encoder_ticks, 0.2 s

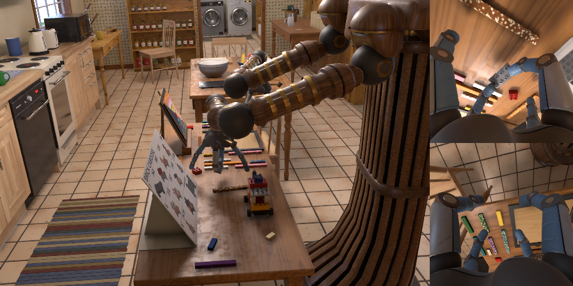R joints -8 67 96 121 -67 -97 -151, 372 -615 878, 0 1 -100, 78 62 0, 109, tips 0 -64 179, 63 0 179, 0 65 179, -65 0 179. L joints 19 74 -102 101 72 -81 -13, 577 -59 818, 0 0 -100, 14 99 0, 48, tips 0 34 164, 117 0 176, 0 -34 164, -119 0 176. Torso joints 329. Base. Camera 510 1501 1598, 5 -92 -39, -100 -3 -4
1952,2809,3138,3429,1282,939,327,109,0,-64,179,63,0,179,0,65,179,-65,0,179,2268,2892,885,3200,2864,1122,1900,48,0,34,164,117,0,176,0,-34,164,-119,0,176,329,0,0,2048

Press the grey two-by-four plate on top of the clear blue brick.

1952,2810,3136,3430,1280,938,327,109,0,-63,178,63,0,179,0,65,179,-64,1,179,2266,2895,885,3200,2869,1123,1901,33,0,30,162,116,0,177,0,-27,160,-117,0,177,328,0,0,2048
